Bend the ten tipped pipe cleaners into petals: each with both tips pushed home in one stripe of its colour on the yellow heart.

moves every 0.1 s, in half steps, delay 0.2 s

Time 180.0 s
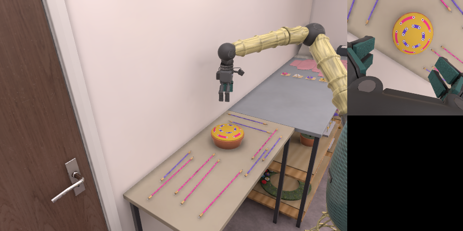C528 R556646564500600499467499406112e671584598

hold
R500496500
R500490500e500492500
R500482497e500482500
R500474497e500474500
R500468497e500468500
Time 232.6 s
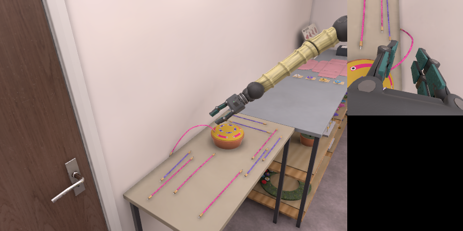C528 R541667547416554492457445572040e690571562

hold
hold
hold
hold
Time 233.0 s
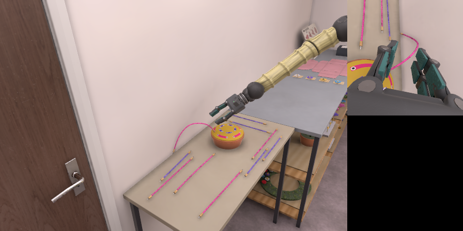C528 R541667547416554492457445572040e690571562

hold
hold
hold
hold
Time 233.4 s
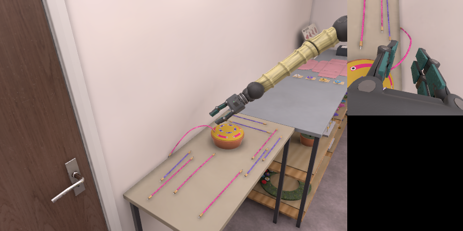C528 R541667547416554492457445572040e690571562

hold
hold
hold
hold
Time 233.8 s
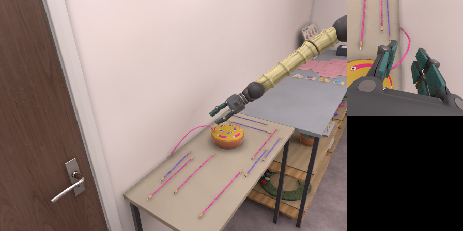C528 R541667547416554492457445572040e690571562

hold
hold
hold
hold
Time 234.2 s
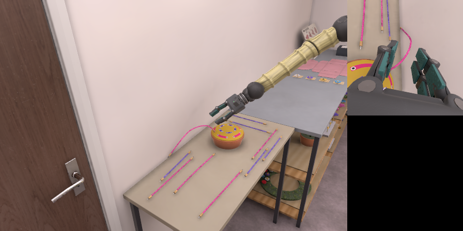C528 R541667547416554492457445572040e690571562

hold
hold
hold
hold
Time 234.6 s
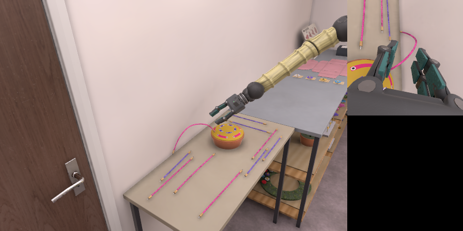C528 R541667547416554492457445572040e690571562

hold
hold
hold
Re504508501
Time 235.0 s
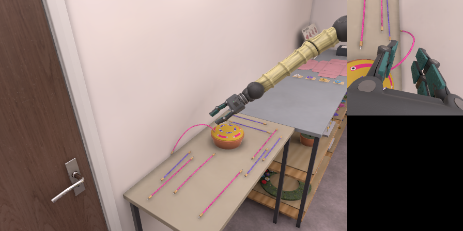C528 R541667547416554492457445572040e690571562

hold
Re511512503
hold
Re507512501
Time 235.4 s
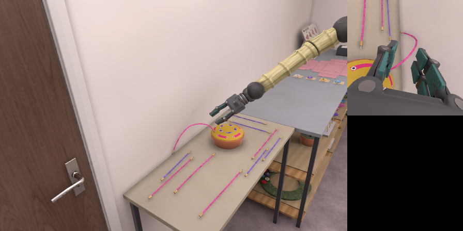C528 R541667547416554492457445572040e692573562

Re514518503
hold
Re514518503
Re517526503
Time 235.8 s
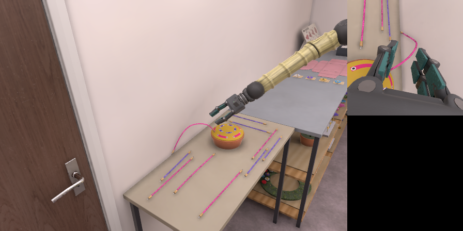C528 R541667547416554492457445572040e693576562

Re510526501
hold
hold
hold
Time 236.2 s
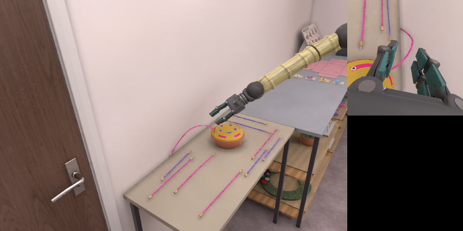C528 R541667547416554492457445572040e695580563

hold
hold
hold
hold
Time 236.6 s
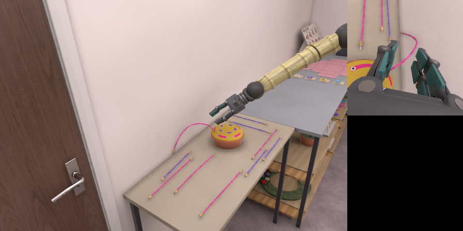C528 R541667547416554492457445572040e695580563

hold
hold
hold
hold
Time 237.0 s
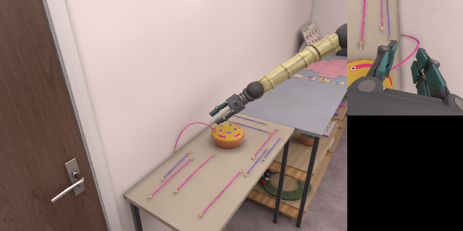C528 R541667547416554492457445572040e695580563

hold
hold
hold
hold
